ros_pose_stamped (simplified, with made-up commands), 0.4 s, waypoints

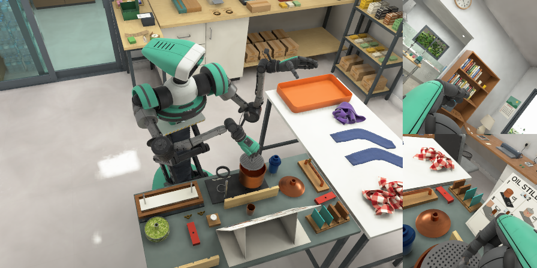R 493 170 266, -11 27 -96, 93 37 0, 1, tips 15 33 124, 16 55 126, 6 45 63, -10 43 56, -22 42 51. L 406 488 604, 100 6 2, 7 -94 -33, 96, tips 15 12 123, 21 -106 124, 4 -106 125, -13 -107 122, -28 -104 102. Base. Camera 1293 -584 1466, -61 35 -71, 49 87 1
right_pose: {position: {x: 0.4926, y: 0.1701, z: 0.2663}, orientation: {x: -0.557, y: -0.817, z: -0.081, w: 0.123}}
right_gripper: {position: 0.0015}
right_thumb: {thumb_x: 0.0148, thumb_y: 0.0333, thumb_z: 0.1244}
right_index: {index_x: 0.0161, index_y: 0.0548, index_z: 0.1256}
right_middle: {middle_x: 0.0062, middle_y: 0.0447, middle_z: 0.0630}
right_ring: {ring_x: -0.0099, ring_y: 0.0432, ring_z: 0.0557}
right_little: {little_x: -0.0219, little_y: 0.0417, little_z: 0.0509}
left_pose: {position: {x: 0.4062, y: 0.4882, z: 0.6040}, orientation: {x: -0.692, y: 0.096, z: -0.701, w: 0.142}}
left_gripper: {position: 0.0960}
left_thumb: {thumb_x: 0.0151, thumb_y: 0.0120, thumb_z: 0.1231}
left_index: {index_x: 0.0211, index_y: -0.1057, index_z: 0.1242}
left_middle: {middle_x: 0.0040, middle_y: -0.1063, middle_z: 0.1253}
left_ring: {ring_x: -0.0125, ring_y: -0.1068, ring_z: 0.1216}
left_little: {little_x: -0.0281, little_y: -0.1044, little_z: 0.1022}
base: {forward: 0.0000, left: 0.0000, turn_left: 0.000}

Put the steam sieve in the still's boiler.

right_pose: {position: {x: 0.4900, y: 0.1835, z: 0.2521}, orientation: {x: -0.556, y: -0.818, z: -0.083, w: 0.123}}
right_gripper: {position: 0.0000}
right_thumb: {thumb_x: 0.0167, thumb_y: 0.0472, thumb_z: 0.1203}
right_index: {index_x: 0.0181, index_y: 0.0426, index_z: 0.1210}
right_middle: {middle_x: 0.0062, middle_y: 0.0446, middle_z: 0.0631}
right_ring: {ring_x: -0.0101, ring_y: 0.0426, ring_z: 0.0559}
right_little: {little_x: -0.0215, little_y: 0.0417, little_z: 0.0509}
left_pose: {position: {x: 0.4058, y: 0.4873, z: 0.6044}, orientation: {x: -0.692, y: 0.096, z: -0.702, w: 0.142}}
left_thumb: {thumb_x: 0.0150, thumb_y: 0.0120, thumb_z: 0.1231}
left_index: {index_x: 0.0211, index_y: -0.1056, index_z: 0.1242}
left_middle: {middle_x: 0.0040, middle_y: -0.1062, middle_z: 0.1253}
left_ring: {ring_x: -0.0126, ring_y: -0.1069, ring_z: 0.1215}
base: {forward: 0.0000, left: -0.0001, turn_left: 0.000}
